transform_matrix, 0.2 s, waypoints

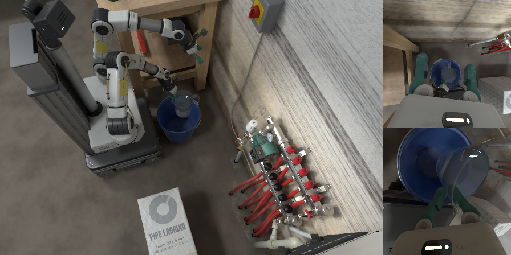R 379 38 396, 25 -27 -93, 63 -68 37, 4. L 523 55 705, 54 -15 -83, -26 -97 0, 72. Camera 174 -757 1705, 17 40 -90, 95 -31 4
right matrix: 0.735 0.632 0.247 0.379 0.678 -0.683 -0.270 0.038 -0.002 0.366 -0.930 0.396; gripper: 0.004
left matrix: 0.800 -0.261 0.541 0.523 -0.215 -0.965 -0.149 0.055 0.561 0.003 -0.828 0.705; gripper: 0.072

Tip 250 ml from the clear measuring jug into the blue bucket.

right matrix: 0.734 0.628 0.258 0.378 0.679 -0.679 -0.281 0.039 -0.001 0.381 -0.924 0.398; gripper: 0.000
left matrix: 0.799 -0.261 0.541 0.523 -0.215 -0.965 -0.149 0.056 0.561 0.003 -0.828 0.705
